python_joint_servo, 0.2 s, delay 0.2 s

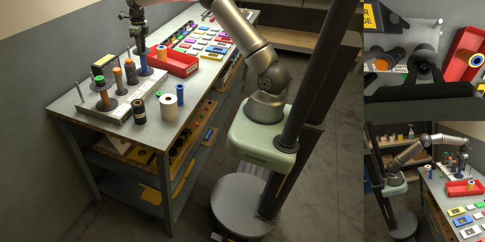R joints 21 47 23 60 -17 76 -8, 686 -111 1041, 0 0 -100, 14 -99 0, 36. Torso joints 535. Base. Camera 21 812 1546, 32 -67 -67, -91 -42 -1
arm.servo_j([0.365, 0.825, 0.397, 1.046, -0.301, 1.324, -0.148])
arm.gripper.move(0.036)
torso.move(0.535)
base.move(0.000, 0.000, 0.000)

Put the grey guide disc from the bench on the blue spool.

arm.servo_j([0.366, 0.833, 0.393, 1.067, -0.302, 1.295, -0.145])
arm.gripper.move(0.027)
